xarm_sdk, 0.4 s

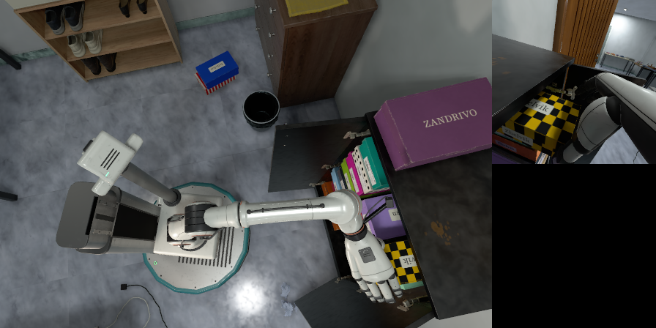R 774 -60 1004, 47 -11 -88, 28 -92 26, 136, tips 22 -18 174, 29 151 175, 5 151 177, -18 151 172, -39 149 144. Base. Camera 391 -54 1987, -7 28 -96, 99 10 -5
arm.set_servo_cartesian([774.0, -59.6, 1003.6, 163.3, -23.5, 23.5])
arm.set_gripper_position(850)
arm.move_thumb(21.5, -18.1, 173.9)
arm.move_index(29.4, 150.8, 175.3)
arm.move_middle(5.4, 151.5, 176.9)
arm.move_ring(-18.3, 151.3, 172.0)
arm.move_little(-39.3, 149.4, 144.4)
base.move(0.0, 0.0, 0.0)

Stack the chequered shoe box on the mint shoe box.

arm.set_servo_cartesian([739.0, -66.8, 1008.2, 166.0, -31.3, 22.1])
arm.move_thumb(21.5, -10.6, 176.4)
arm.move_index(29.4, 144.3, 177.8)
arm.move_middle(5.4, 142.5, 177.9)
arm.move_ring(-17.8, 142.8, 173.0)
arm.move_little(-39.3, 141.4, 148.9)
